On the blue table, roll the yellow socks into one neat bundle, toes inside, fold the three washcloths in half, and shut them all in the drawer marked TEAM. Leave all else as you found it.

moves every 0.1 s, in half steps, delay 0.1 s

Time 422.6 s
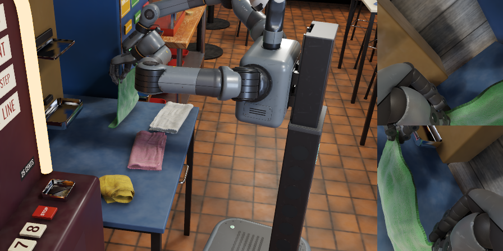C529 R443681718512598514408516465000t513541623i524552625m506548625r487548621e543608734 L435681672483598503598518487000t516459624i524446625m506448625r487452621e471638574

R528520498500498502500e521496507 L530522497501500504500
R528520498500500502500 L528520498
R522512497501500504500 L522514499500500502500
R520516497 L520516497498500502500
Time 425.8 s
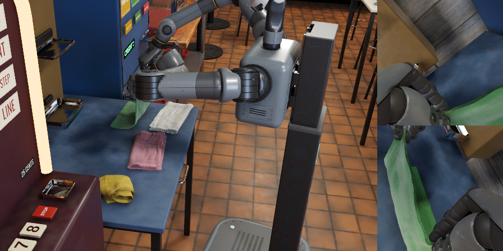C529 R462697715511598516410517459000t513541623i524552625m506548625r487548621e554607740 L453697668480598503597521487000t516459624i524446625m506448625r487452621e471645573

R528530498499496494500 L528528498499500494500
R528530498501496492500 L528530496499500494500
R522528497501496492500 L522530497499500494500
R514526496499496492500 L514528498499500492500
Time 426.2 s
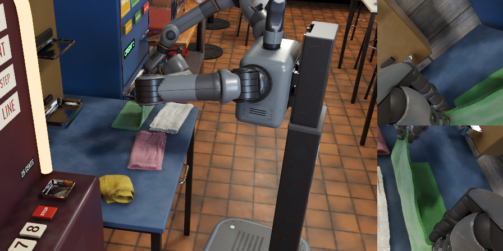C529 R468703715515597516412521456000t513541623i524552625m506548625r487548621e554609741 L459703667483599502598517487000t516459624i524446625m506448625r487452621e471648574

R496524499499498492500 L496524501498500488500e500500500
R478520503498500490500 L478520503497500484500
R468518505498500490500 L466516503499500484500
R462516506498500490500 L460516502499500484500
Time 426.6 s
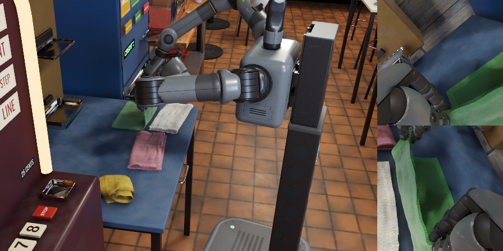C529 R466708715521596516415526455000t513541623i524552625m506548625r487548621e548612739 L458708668493600501599507486000t516459624i524446625m506448625r487452621e471649573

R462514504499502492500 L460512502498500486500
R464512504 L462510504498500486500
R466510503500502498500 L466508505500500486500
R470508505499502496500 L470506503500500488500
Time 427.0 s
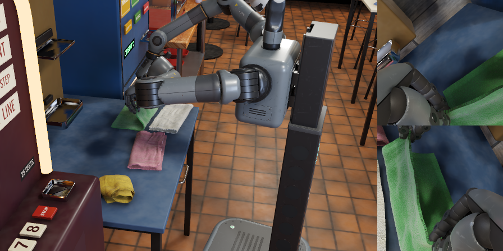C529 R458711716526595515416530456000t513541623i524552625m506548625r487548621e540617736 L450711669504600499599496487000t516459624i524446625m506448625r487452621e471649574

R478506503 L476504502499500492500
R484502503500500498500 L482502503499500494500
R492500501 L492500501
hold
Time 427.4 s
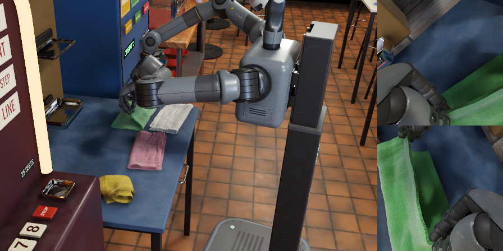C529 R454712716529595514416532456000t513541623i524552625m506548625r487548621e536620735 L445712670511599499598489486000t516459624i524446625m506448625r487452621e471650575

L500500498
R500498500
hold
R494502499 L496502501
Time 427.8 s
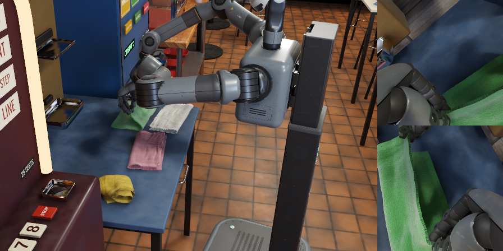C529 R454712717529595514416532456000t513541623i524552625m506548625r487548621e537620735 L445712669510599499599490486000t516459624i524446625m506448625r487452621e471650575

R488504500500502500500 L490504500500500498500
R482508501 L482506499499500496500
R476510500500502502500 L476508500499500496500
R472512500500502502500 L474510500499500496500e499498508
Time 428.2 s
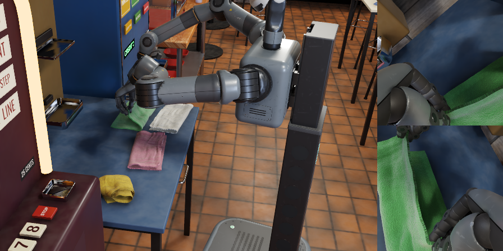C529 R451713717529595514416532457000t513541623i524552625m506548625r487548621e535621734 L442713669512599498598488487000t516459624i524446625m506448625r487452621e471650575

R470512501500502502500 L471510498499500494500e499496508
R470516501500504502500 L471512498499500494500
R470516501 L472512500499500496500
R470516501501504504500 L472514500499500496500
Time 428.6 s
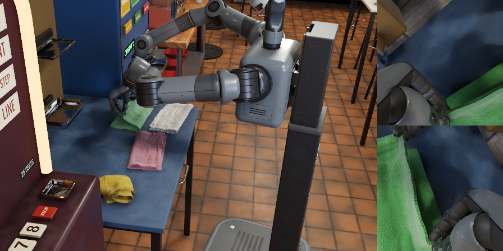C529 R444716717528595513414531459000t513541623i524552625m506548625r487548621e530626731 L436716669516599497598484486000t516459624i524446625m506448625r487452621e471650577

R470516501501504504500 L471514498501500494500
R472518500501506504500 L473516498
R472518500501506504500 L473518498499500496500
R474520502501504504500 L475518498499500496500
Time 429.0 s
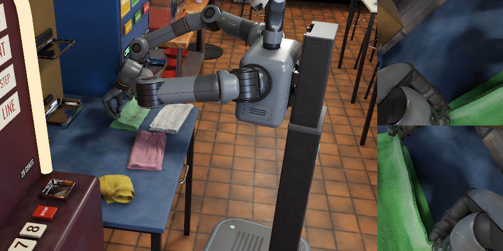C529 R437721717526596512412529463000t513541623i524552625m506548625r487548621e525633727 L430720669520598497597479486000t516458624i524446625m506448625r487452621e471652580

R476522504501504504500 L478520500499500496500
R480524501501504504500 L480522501499500496500
R484522501 L484520501
R488518502500502502500 L490516500
